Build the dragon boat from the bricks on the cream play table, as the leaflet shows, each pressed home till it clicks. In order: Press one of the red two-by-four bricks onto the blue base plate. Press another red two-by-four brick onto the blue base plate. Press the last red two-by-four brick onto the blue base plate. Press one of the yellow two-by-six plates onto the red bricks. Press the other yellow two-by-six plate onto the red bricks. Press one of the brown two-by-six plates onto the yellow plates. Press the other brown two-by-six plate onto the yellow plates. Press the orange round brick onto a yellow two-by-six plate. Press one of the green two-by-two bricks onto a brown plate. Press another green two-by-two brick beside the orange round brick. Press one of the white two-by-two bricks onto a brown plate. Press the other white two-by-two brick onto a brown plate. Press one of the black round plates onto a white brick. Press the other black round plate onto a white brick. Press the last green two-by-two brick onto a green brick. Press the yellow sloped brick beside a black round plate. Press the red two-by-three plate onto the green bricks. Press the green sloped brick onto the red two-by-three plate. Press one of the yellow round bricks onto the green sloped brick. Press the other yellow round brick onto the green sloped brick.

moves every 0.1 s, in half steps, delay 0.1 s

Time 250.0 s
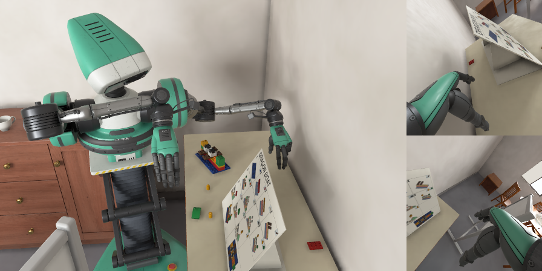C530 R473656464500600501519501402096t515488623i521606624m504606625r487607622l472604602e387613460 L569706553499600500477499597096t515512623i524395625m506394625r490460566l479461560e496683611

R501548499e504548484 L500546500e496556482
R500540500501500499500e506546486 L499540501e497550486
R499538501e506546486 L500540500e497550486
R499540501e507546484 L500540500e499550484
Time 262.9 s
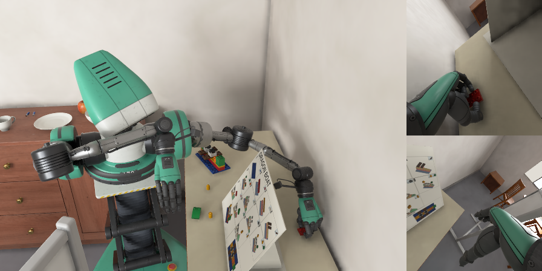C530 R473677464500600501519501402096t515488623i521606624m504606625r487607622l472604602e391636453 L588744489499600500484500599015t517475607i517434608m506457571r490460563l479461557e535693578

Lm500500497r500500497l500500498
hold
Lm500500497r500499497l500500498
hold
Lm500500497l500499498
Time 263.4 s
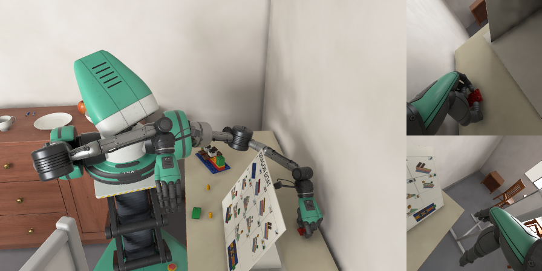C530 R473677464500600501519501402096t515488623i521606624m504606625r487607622l472604602e391636453 L588744489499600500484499599016t517475607i517434608m506456567r491460559l479461554e535693578

L500496500
L500490500m500499498r499499499l500499499
L500484500
L499480504
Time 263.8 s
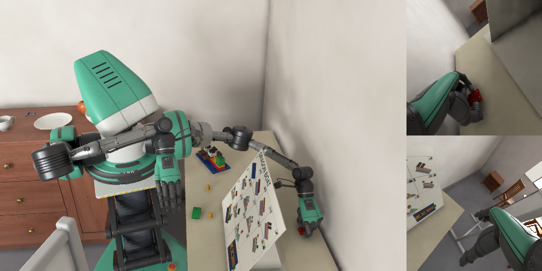C530 R473677464500600501519501402096t515488623i521606624m504606625r487607622l472604602e391636453 L588743489499600500484499599016t517475607i517434608m506456563r490459557l479460552e535693578

L494476514500498500500r500499499l500499499
L493472524500496500500
L493476541500496500500
L491482557500496500500e470516535
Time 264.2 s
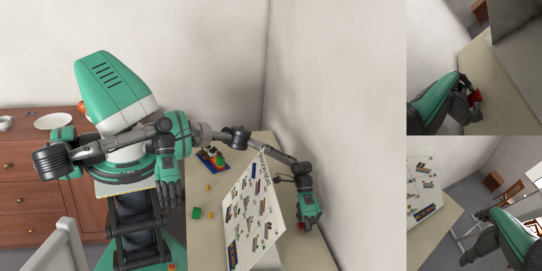C530 R473677464500600501519501402096t515488623i521606624m504606625r487607622l472604602e391636453 L587738492500600500483500599016t517475607i517434608m506455563r490458556l478459551e533694580

L491490571500496500500e463516542
L491492576500496500500
L490494581
L490494583
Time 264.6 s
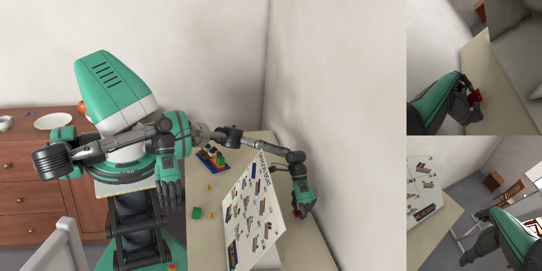C530 R473677464500600501519501402096t515488623i521606624m504606625r487607622l472604602e391636453 L585735508500600499479501598016t517475607i517434608m506455563r490458556l478458551e523700591

L487494586501500501500
L480492588
L473488586501502501500e449506537
L467486583501506501500e450500535
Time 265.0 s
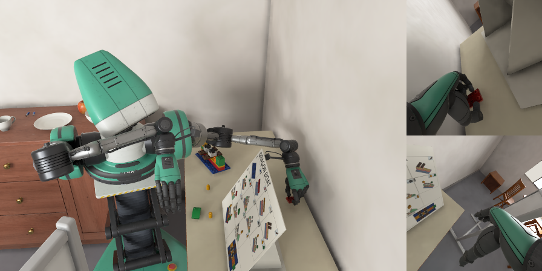C530 R473677464500600501519501402096t515488623i521606624m504606625r487607622l472604602e391636453 L582734525500600500479500598016t517475607i517434608m506455563r490458556l478458551e514703597

L462482580501510501500
L454482579500512503500
L449482573500518503500
L446482568501522501500
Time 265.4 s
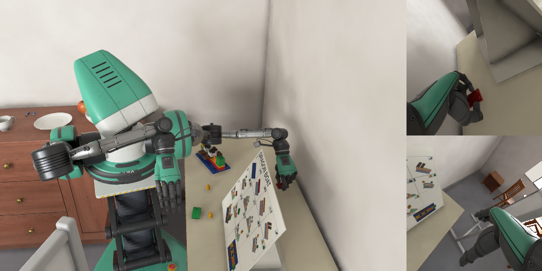C530 R473677464500600501519501402096t515488623i521606624m504606625r487607622l472604602e391636453 L574730543500600500485500599016t517475607i517434608m506455563r490458556l478458551e502703604

L447484558501524501500
L450486546500524503500
L462490532500518503500
L476494521500512500500
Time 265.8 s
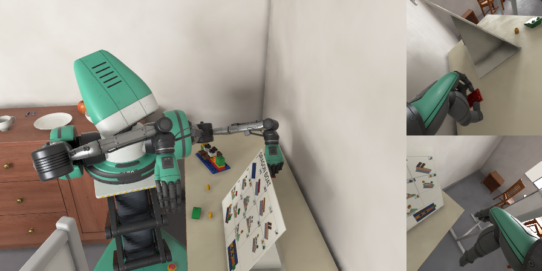C530 R473677464500600501519501402096t515488623i521606624m504606625r487607622l472604602e391636453 L562727556500600500501500600016t517475607i517434608m506455563r490458556l478458551e493703608

L487496510
hold
L500500500500502503500
hold
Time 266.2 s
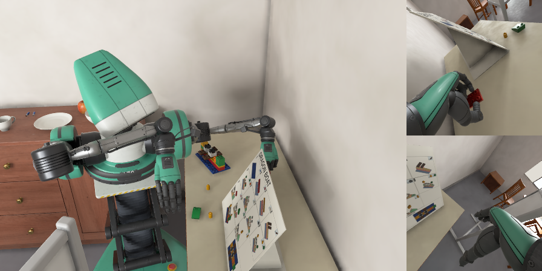C530 R473677464500600501519501402096t515488623i521606624m504606625r487607622l472604602e391636453 L559726559500600500506500600016t517475607i517434608m506455563r490458556l478458551e490703609

hold
hold
R500496500 L499500499
R500492500 Le500492503
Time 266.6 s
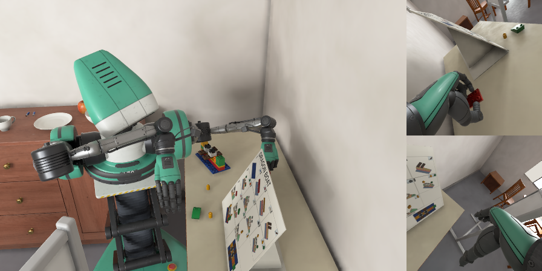C530 R473677464500600501519501402096t515488623i521606624m504606625r487607622l472604602e391636453 L559726559499600500507500600016t517475607i517434608m506455563r490458556l478458551e491703609

R499488501 L500502500
R499484501e496480507 Le496488504
R499482501e494476508 Le496486504
R499476501499500499500e496470510 Le496482504
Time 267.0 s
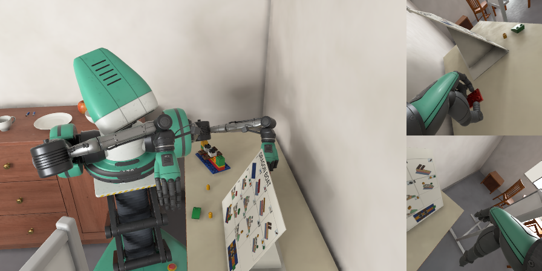C530 R473674464500600501519501402096t515488623i521606624m504606625r487607622l472604602e390633453 L559726559499600500507500600016t517475607i517434608m506455563r490458556l478458551e491701609

R499478501e494472508 Le494484503
R500472500e494466511 Le494480503
R500472500e496466513 L500502500501500499500e494480503
R500466500e496460513 Le494478503
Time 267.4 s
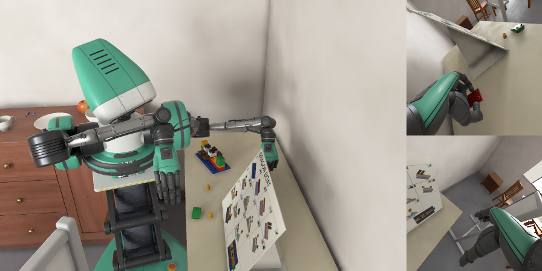C530 R473668464500600500519500402096t515488623i521606624m504606625r487607622l472604602e389624456 L559726559499600500507500600016t517475607i517434608m506455563r490458556l478458551e490696610

R500464500e494458514 Le494476503
R500462500e494456514 Le494472503
R499462501e494456514 Le494472503
R500458500e494452514 Le494472503
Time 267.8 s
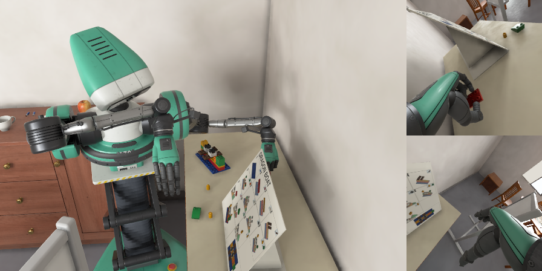C530 R473660464500600500519500402096t515488623i521606624m504606625r487607622l472604602e388617459 L559726559499600500507500600016t517475607i517434608m506455563r490458556l478458551e489692611

R500458500e494454514 L501500501e496472501
R500456500e494454514 Le496472501
R500456500e496456513 Le494472500
R500456500e496454513 Le496472499
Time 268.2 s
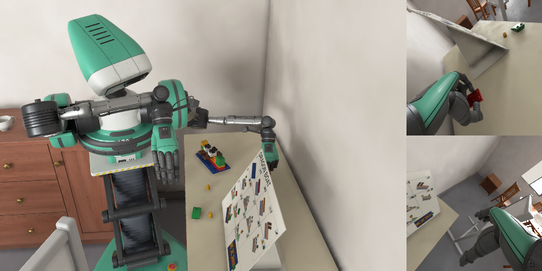C530 R473651464501600500519500402096t515488623i521606624m504606625r487607622l472604602e386607462 L559726559499600500507500600016t517475607i517434608m506455563r490458556l478458551e488686611

R499456499e494452514 Le496470499
R499458499e496454513 Le496470499
R500456500e496454513 Le496470499
R500456500e497456511 L500498500e497470497
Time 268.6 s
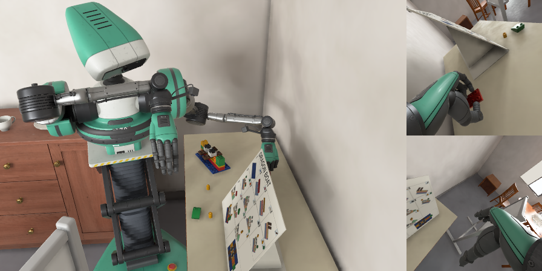C530 R473641464500600500519500402096t515488623i521606624m504606625r487607622l472604602e385597465 L559726559499600500507500600016t517475607i517434608m506455563r490458556l478458551e488679611

R500458500e497456511 Le497470497
R500462500e497458511 Le499470496
R500464500e499460510 Le499470496
R499464499e497460508 L500498500e499470496
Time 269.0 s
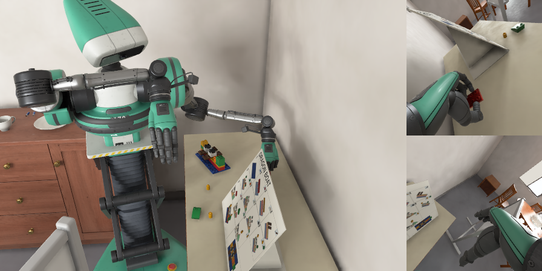C530 R473631464500600500519500402096t515488623i521606624m504606625r487607622l472604602e385585468 L559726559499600500507500600016t517475607i517434608m506455563r490458556l478458551e487671610

R499466499e499462507 L500498500e499470493
R500470500e500464506 Le499472493
R500472500e500468506 Le500476494
R499476499e500476506 Le500482497
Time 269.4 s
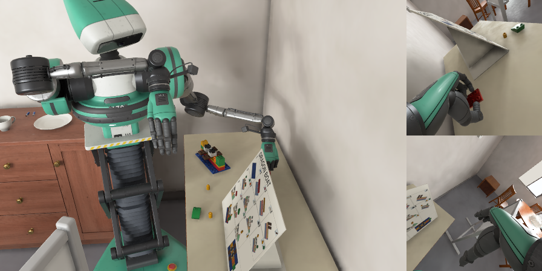C530 R473624464501600500519500402096t515488623i521606624m504606625r487607622l472604602e384577469 L559726559499600500507500600016t517475607i517434608m506455563r490458556l478458551e488665608

R499480499e500480503 L500498500e500484497
R500482500e500482503 Le500486497
R500484500e500484503 L500496500
R500490500501500501500e501492501
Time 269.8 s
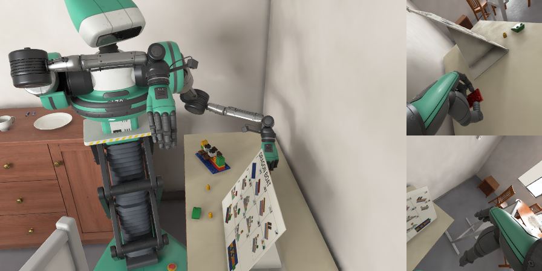C530 R473621464501600501519500402096t515488623i521606624m504606625r487607622l472604602e384573470 L559726559499600500507500600016t517475607i517434608m506455563r490458556l478458551e488662607

R500492500e501494501
R500496500
hold
hold
Lt499494497r500499500
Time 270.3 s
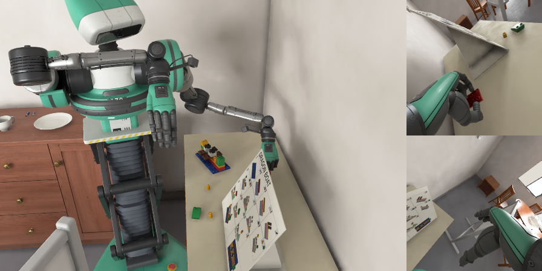C530 R473620464500600501519501402096t515488623i521606624m504606625r487607622l472604602e384573470 L559726559499600500507500600016t517475607i517434608m506455563r490458556l478458551e488661607

hold
L501498499
L500498497
L500498494 B500500502
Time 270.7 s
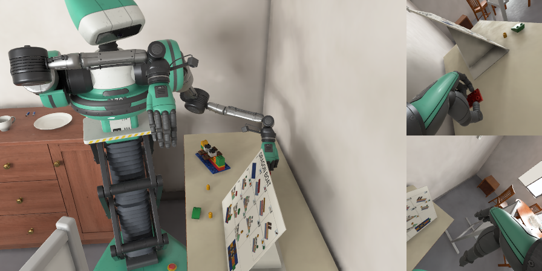C530 R473620464500600501519501402096t515488623i521606624m504606625r487607622l472604602e384572470 L559726559499600500507500600016t517475607i517433608m506455563r490457556l478458551e488661607

L500498492 B500500503
L501498490500502500500 B499500504
L502498487 B499500506
L500500483500504500500 B499500508
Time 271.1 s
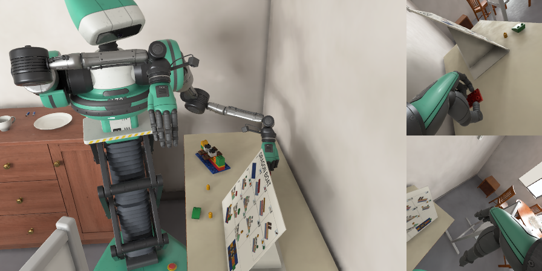C530 R474620465500600501520501402096t515488623i521606624m504606625r487607622l472604602e385572470 L559726558499600500507500600016t517475607i517433608m506455563r490457556l478458551e488661607

L500498480 B499500508
L502498479500504500500 B499500509
L501498475500504500500 B499500511
L500500473500504500500 B499499512
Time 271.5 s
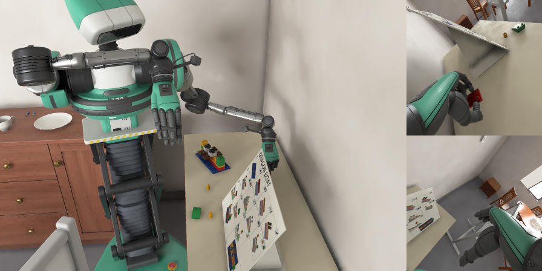C530 R476620467500600501523501403096t515488623i521606624m504606625r487607622l472604602e387572470 L559726558499600500507500600016t517475607i517433608m506455563r490457556l478458551e488662608

L501498472499506499500 B499499513
L500498467499506499500 B499500514
L501498465500506500500 B498500515
L503500463500506500500 B498500516
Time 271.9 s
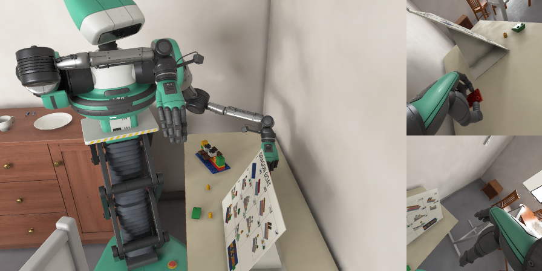C530 R480620470500600501527501404096t515488623i521606624m504606625r487607622l472604602e391572469 L559726558499600500507500600016t517475607i517433608m506455563r490457556l478458551e488663610

L502498462500508500500 B498500517
L501498460500508500500 B498500518
L502498458500508500500 B498499519
L501498456500508500500 B498499520
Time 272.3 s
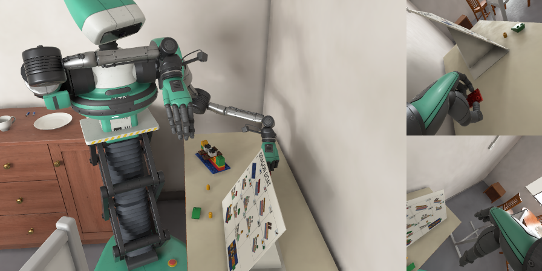C530 R484620475500600501532501405096t515488623i521606624m504606625r487607622l472604602e394572469 L559726558499600500508500600016t517475607i517433608m506455563r490457556l478458551e489663611

L501498454500508500500 B498500521
L502498452500508500500 B498500521
L503500452500508500500 B498499522
L500500450499508498500 B498499523
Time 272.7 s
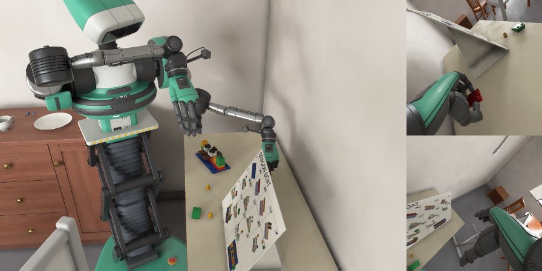C530 R488620480500600501538501407096t515488623i521606624m504606625r487607622l472604602e399572469 L559726558499600501508500600016t517475607i517433608m506455563r490457556l478458551e490664612

L499498448499510498500 B498500523
L502498447500510500500 B498500523
L503500447498508501500 B497500524
L502500448498508501500 B497499524
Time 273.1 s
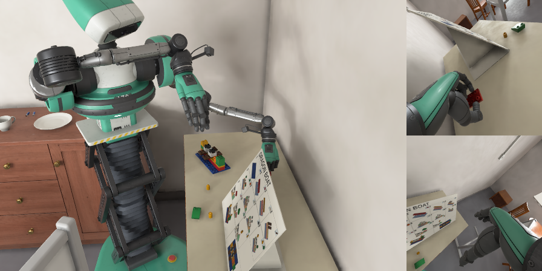C530 R492620486500600501544501410096t515488623i521606624m504606625r487607622l472604602e404572468 L559726557499600500508500600016t517475607i517433608m506455563r490457556l478458551e490665613

L502498446500510500500 B498499524
L501496445500510500500 B498500525
L501498444499510498500 B497500525
L503500445499510498500 B497499524
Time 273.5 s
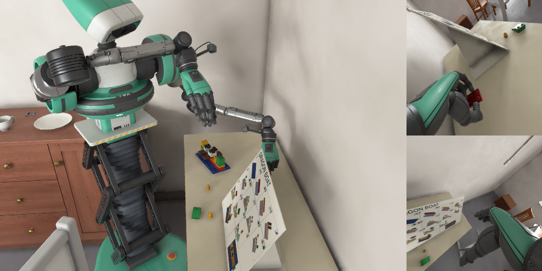C530 R497620493500600501551501414096t515488623i521606624m504606625r487607622l472604602e410572469 L559726557499600500508500600016t517475607i517433608m506455563r490457556l478458551e490665613

L502500446500510500500 B498499524
L500498445500510500500 B498500525
L501498445500510500500 B497500525
L502500445500510500500 B497499524
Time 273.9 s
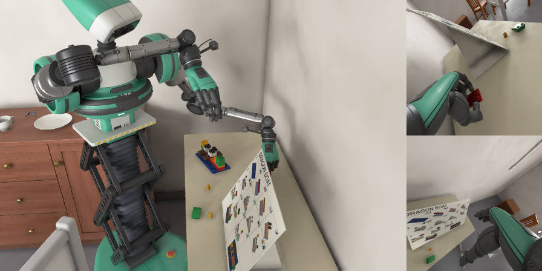C530 R500620501500600501557501418096t515488623i521606624m504606625r487607622l472604602e416572470 L559726557499600500508500600016t517475607i517433608m506455563r490457556l478458551e490665613

L502498448500510500500 B498499524
L501498447499508498500 B498500524
L501498447499508498500 B497500523
L501500449498508501500 B497499522
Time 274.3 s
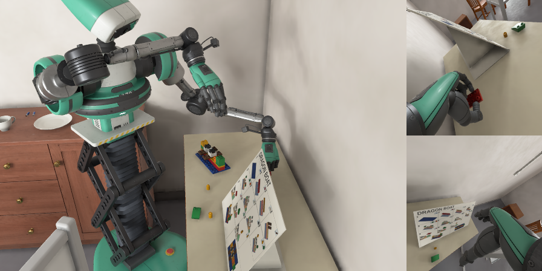C530 R504620509499600501564501423096t515488623i521606624m504606625r487607622l472604602e423572472 L559726557500600500508500600016t517475607i517433608m506455563r490457556l478458551e489665613

L503498451498508501500 B498499522
L501498452500510500500 B498500522
L503500454500510500500 B498500521
L502500456500508500500 B498500520
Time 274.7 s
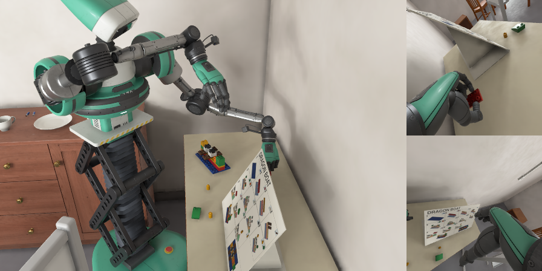C530 R506620515499600501568501427096t515488623i521606624m504606625r487607622l472604602e426572473 L559726557499600500508500600016t517475607i517433608m506455563r490457556l478458551e490664611

L501498459500506500500 B498500519
L502498459500506498500 B498500518
L501500461500506498500 B498499517
L500498464500506500500 B499499517
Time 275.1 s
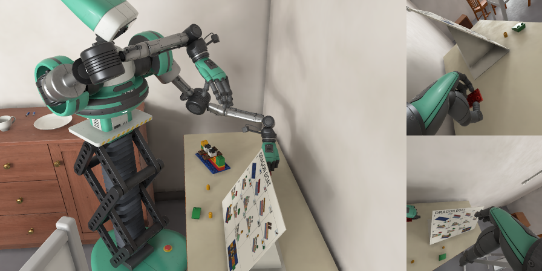C530 R507620522499600501572501431096t515488623i521606624m504606625r487607622l472604602e431572475 L559726557499600500508500600016t517475607i517433608m506455563r490457556l478458551e489663610

L501498465500506500500 B499500516
L503500467500506500500 B498500514
L502500469500506500500 B498500513
L501498474500506500500 B499500512
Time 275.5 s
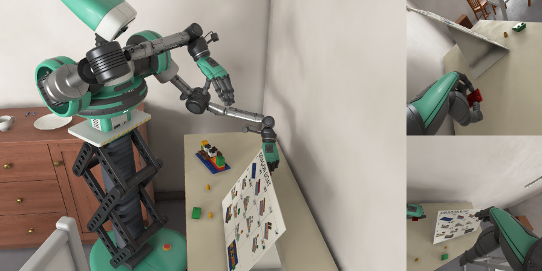C530 R509620526499600501575501434096t515488623i521606624m504606625r487607622l472604602e434572476 L559726557499600500508500600016t517475607i517433608m506455563r490457556l478458551e489662609

L499498476 B499500511
L502500478500504500500 B499499510
L500500480 B499499509
L500498482500502498500 B499500508
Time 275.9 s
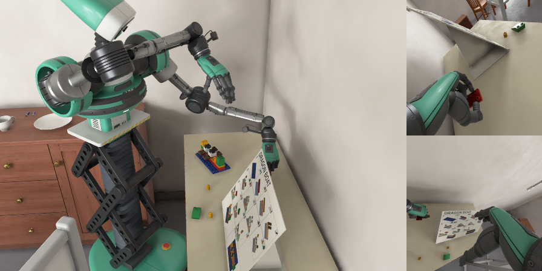C530 R509620530499600501578501437096t515488623i521606624m504606625r487607622l472604602e437572478 L559726556499600500508500600016t517475607i517433608m506455563r490457556l478458551e489660607

L499500488500502498500 B500500506
L499500492500502500500 B500500505
L501500492 B499500504
L502498494500502500500
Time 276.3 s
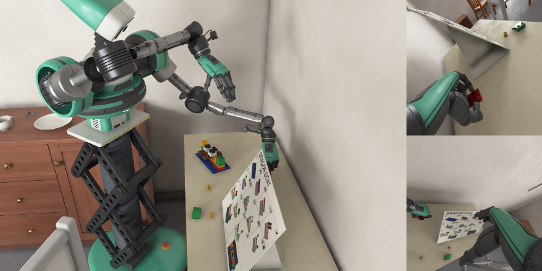C530 R509620532499600501579501438096t515488623i521606624m504606625r487607622l472604602e438572478 L559726557500600500508500600016t517475607i517433608m506455563r490457556l478458551e489660607

hold
hold
hold
L490490503500504500500
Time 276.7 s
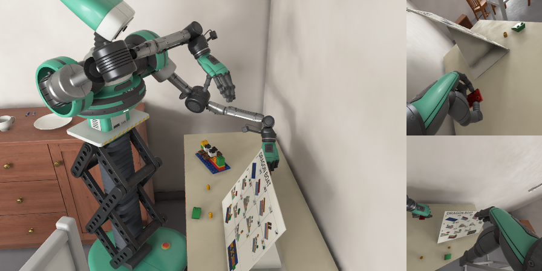C530 R509620532499600501579501439096t515488623i521606624m504606625r487607622l472604602e438572478 L559726557500600500508500600016t517475607i517433608m506455563r490457556l478458551e489659607

L476482506500510500500
L462482509500516500500
L453486509500524500500
L443488512500530502500
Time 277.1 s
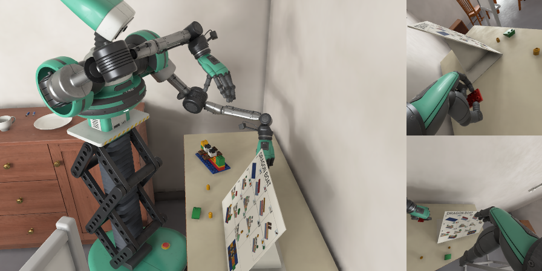C530 R509620532499600501579501439096t515488623i521606624m504606625r487607622l472604602e438572478 L553723558500600500518500598016t517475607i517433608m506455563r490457556l478458551e486662611

L435492514500534502500
L433494518500536502500
L435492524500536502500
L438492530500536502500
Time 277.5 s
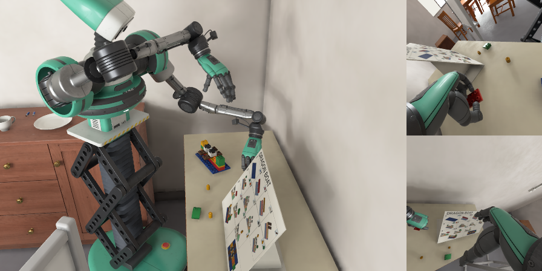C530 R509620532499600501579501439096t515488623i521606624m504606625r487607622l472604602e438572478 L539721561500600500542500591016t517475607i517433608m506455563r490457556l478458551e480665618

L440494536500536502500
L445494544500538502500
L451492549500538502500
L458492555500536502500
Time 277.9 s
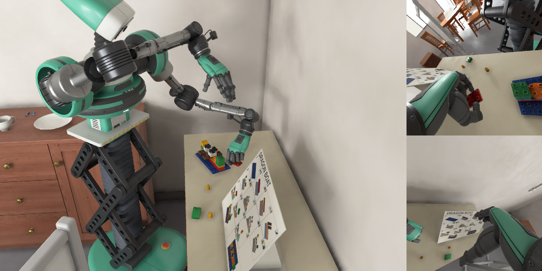C530 R509620532499600501579501439096t515488623i521606624m504606625r487607622l472604602e438572478 L527719570501600500565500576016t517475607i517433608m506455563r490457556l478458551e475665626

L464494559500536502500
L468496558502534502500
L472500556502532502500e501474546
L475504550500526502500e503474544
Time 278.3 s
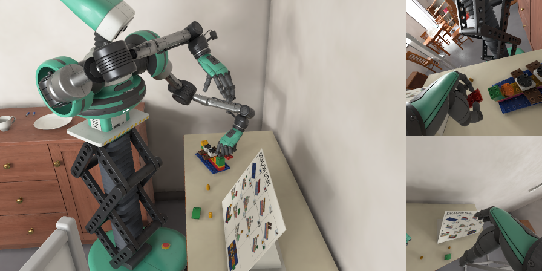C530 R509620532499600501579501439096t515488623i521606624m504606625r487607622l472604602e438572478 L519718582500600500583500556016t517475607i517433608m506455563r490457556l478458551e472663635

L479510540500520502500
L485516523500512502500
L495518510
L498514502
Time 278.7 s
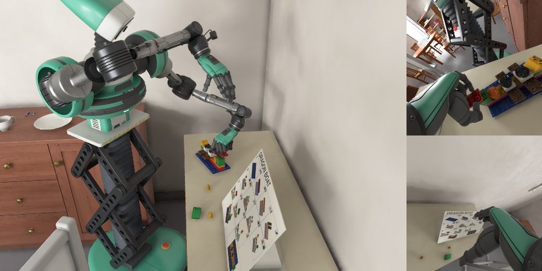C530 R509620532499600501579501439096t515488623i521606624m504606625r487607622l472604602e438573478 L515721589500600500589500545016t517475607i517433608m506455563r490457556l478458551e472659642

hold
hold
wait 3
L494508500498500498500
L488516501496498498500
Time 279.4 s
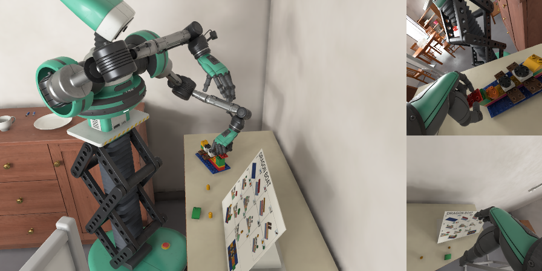C530 R509620532499600501579501438096t515488623i521606624m504606625r487607622l472604602e438573478 L515722589499600500589501545016t517475607i517433608m506455563r490457556l478458551e472660642

L490516501496498500500
L496510500
L500506500
hold
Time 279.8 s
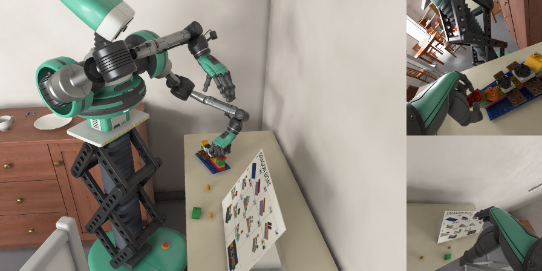C530 R509620532499600501579501439096t515488623i521606624m504606625r487607622l472604602e438573478 L513725589500600498589501546016t517475607i517433608m506455563r490457556l478458551e470660642

hold
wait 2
L500504500
L500510500
L500514500
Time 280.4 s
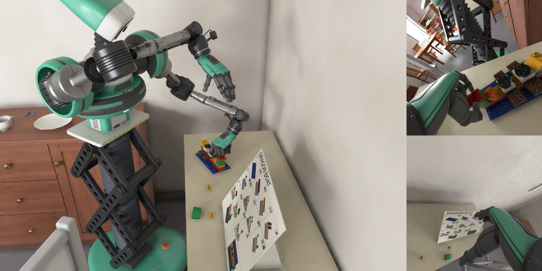C530 R509620532499600501579501439096t515488623i521606624m504606625r487607622l472604602e438573478 L513725589500600498589501546016t517475607i517433608m506455563r490457556l478458551e470660642

L500516500
L500518500t501495498
L498518500
hold
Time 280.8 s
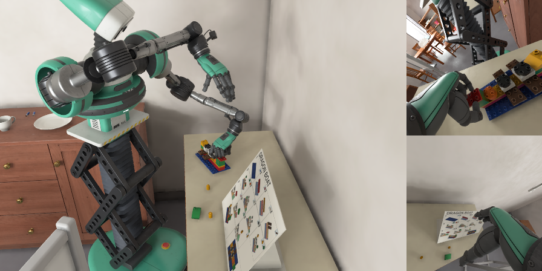C530 R509620532499600501579501438096t515488623i521606624m504606625r487607622l472604602e438573478 L513727589500600497589501546016t517475606i517432608m506455563r490457556l478458551e470661641

hold
L498502500
L498496500
L500492500
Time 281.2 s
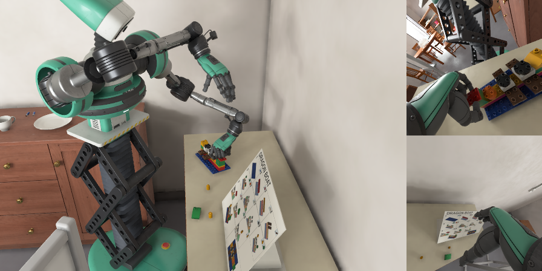C530 R509620532499600501579501438096t515488623i521606624m504606625r487607622l472604602e438573478 L513728589500600498589501546016t517475607i517433608m506455563r490457556l478458551e470661641

L500490500
L500492500
hold
hold
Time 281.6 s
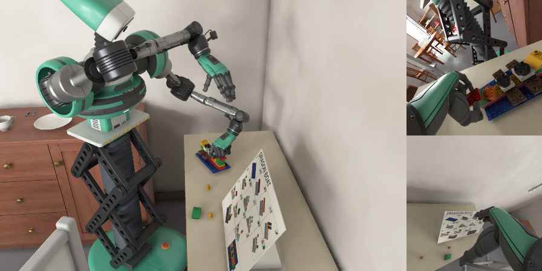C530 R509620532499600501579501438096t515488623i521606624m504606625r487607622l472604602e438573478 L513726589500600498589501546016t518475607i517433608m506455563r490457556l478458551e470660642

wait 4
L498498502
hold
hold
hold
L500498500t500498499i501504499
L500496500t500501500i500501500
